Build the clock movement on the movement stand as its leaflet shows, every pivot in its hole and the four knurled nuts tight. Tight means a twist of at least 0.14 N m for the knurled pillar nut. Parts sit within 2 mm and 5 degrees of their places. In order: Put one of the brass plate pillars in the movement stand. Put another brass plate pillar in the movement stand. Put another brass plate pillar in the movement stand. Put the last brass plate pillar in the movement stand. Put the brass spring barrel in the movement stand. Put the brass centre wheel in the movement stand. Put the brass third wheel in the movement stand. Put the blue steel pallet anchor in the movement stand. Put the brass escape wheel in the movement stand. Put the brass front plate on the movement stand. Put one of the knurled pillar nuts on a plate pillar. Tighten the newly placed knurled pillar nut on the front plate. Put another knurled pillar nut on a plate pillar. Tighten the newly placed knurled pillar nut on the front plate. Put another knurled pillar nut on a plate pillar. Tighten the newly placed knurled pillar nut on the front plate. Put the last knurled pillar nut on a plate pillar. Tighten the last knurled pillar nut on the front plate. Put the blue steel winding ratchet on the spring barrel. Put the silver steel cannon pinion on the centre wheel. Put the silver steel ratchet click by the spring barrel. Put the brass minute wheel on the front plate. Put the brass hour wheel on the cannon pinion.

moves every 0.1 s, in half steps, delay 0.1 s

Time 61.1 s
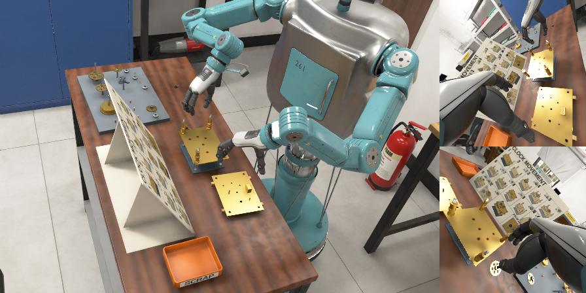C543 R505731535497600500423498436056t515512624i524583625m506583625e502699621 L543719463500600500593500462096t515512623i521394624m504394625e622706468

R389510530500512500500
R389512530500512500500
R389512530500512500500
R391512530500514500500
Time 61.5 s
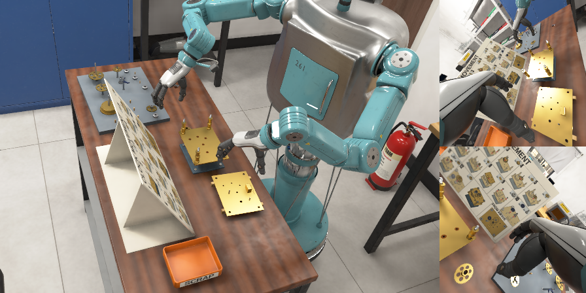C543 R481733541498600500418499443063t515508624i524586625m507586625e501695629 L543719463500600500593500462096t515512623i521394624m504394625e622706468

R391512530500514500500
R391512530498512501500
R391512530498512501500
R391514530500514500500
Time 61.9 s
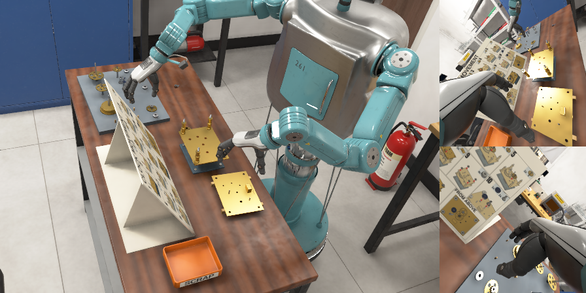C543 R458735548499600500413499451063t515508624i524586625m507586625e501694629 L543719463500600500593500462096t515512623i521394624m504394625e622706468

R394518526500514500500
R412528523500510500500e495498472
R435536516500508500500e496500476
R461538510e501508480
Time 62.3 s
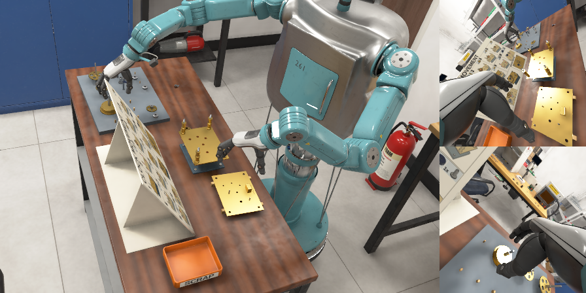C543 R438740553501600500409501459063t515508624i524586625m507586625e500694623 L543719462500600500593500462096t515512623i521394624m504394625e622706468

R482536503
R494522500
hold
hold
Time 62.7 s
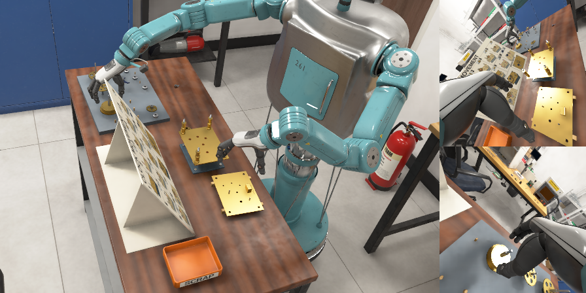C543 R434746554501600500408501460063t515508624i524586625m507586625e501695621 L543719463500600500593500462096t515512623i521394624m504394625e622706468

hold
R502508504
R502518506
R503528503
